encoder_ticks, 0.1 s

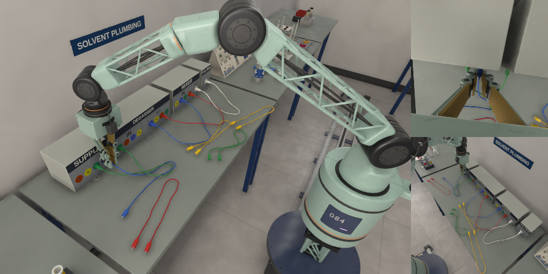R joints 61 53 67 0 60 29, 508 -853 888, 0 -1 -100, -100 -1 0, 12. Torso joints 41. Camera 959 -192 1651, -67 -37 -65, -52 85 5
2738,2652,2811,2044,2725,2381,12,41

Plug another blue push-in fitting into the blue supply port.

2741,2659,2796,2045,2734,2377,0,41
